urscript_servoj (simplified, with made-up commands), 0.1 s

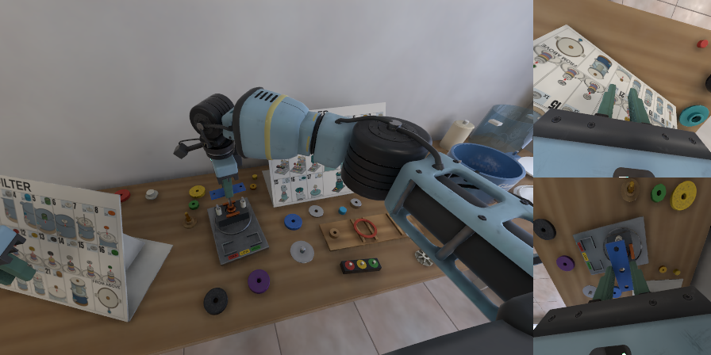R joints 116 2 -91 56 -91 89 -45, 600 3 156, -1 0 -100, 99 16 -1, 27. L joints 130 72 -109 107 -88 82 33, 462 418 148, -1 0 -100, 0 100 0, 23. Torso joints 392. Base. Head -12 43. Camera 200 -18 561, 71 -16 -69, -21 -98 0
right: servoj([2.0306, 0.0268, -1.5850, 0.9821, -1.5799, 1.5463, -0.7787])
right: rq_move(191)
left: servoj([2.2739, 1.2639, -1.9105, 1.8607, -1.5419, 1.4282, 0.5809])
left: rq_move(201)
set_torso([0.392])
set_base([0.000, 0.000, 0.0000])
set_head([-0.2155, 0.7554])

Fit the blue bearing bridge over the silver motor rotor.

right: servoj([2.0208, 0.0246, -1.5898, 0.9761, -1.5850, 1.5365, -0.7822])
right: rq_move(200)
